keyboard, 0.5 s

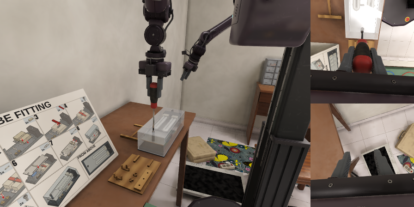R 201 251 1180, -34 91 25, 58 0 81, 46. L 0 198 640, 0 100 0, 90 0 -43, 29. Base. Camera 454, 1 35 94, 100 -2 0

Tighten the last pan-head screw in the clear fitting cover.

L> s2 e45 x9
